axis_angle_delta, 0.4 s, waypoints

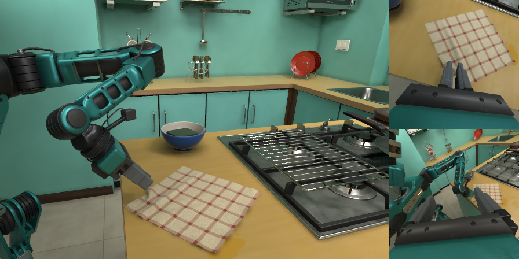R 380 -75 1280, -29 90 -31, 96 28 -8, 94. L 399 240 952, 40 52 -75, 80 -60 1, 13. Camera 742 -168 1272, -44 83 -35, 88 47 2

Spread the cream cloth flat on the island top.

right position: 0.0 0.0 0.0
left position: 0.2 1.7 0.6; rotation: 0.80 -0.60 0.00 2.1
